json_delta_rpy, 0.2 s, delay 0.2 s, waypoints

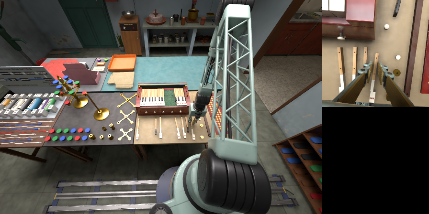R 476 -233 34, 0 0 -100, -33 -94 0, 22. Base. Camera 50 189 1000, 56 -17 -81, -28 -96 0

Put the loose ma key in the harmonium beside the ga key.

{"arm": {"position": {"x": 0.2, "y": -0.1, "z": -0.1}, "grip": 0.00}, "base": {"forward": -0.1, "left": -0.5, "turn_left": 0.0}}
